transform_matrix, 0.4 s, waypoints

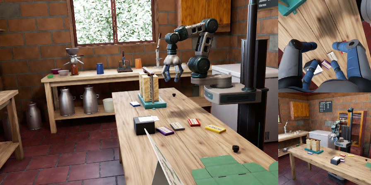R 420 81 271, 0 -1 -100, -35 94 -1, 65, tips 0 -42 157, 42 0 157, 0 42 158, -42 0 158. Base. Camera 713 1716 567, -4 -97 -22, -100 5 -5
matrix: -0.937 -0.348 0.002 0.420 -0.348 0.937 -0.007 0.081 0.001 -0.007 -1.000 0.271; gripper: 0.065; thumb: 0.000 -0.042 0.157; index: 0.042 0.000 0.157; middle: 0.000 0.042 0.158; ring: -0.042 0.000 0.158
base: 0.000 0.000 0.000

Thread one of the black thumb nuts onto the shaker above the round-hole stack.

matrix: -0.826 -0.563 0.000 0.386 -0.563 0.826 0.004 0.177 -0.002 0.003 -1.000 0.240
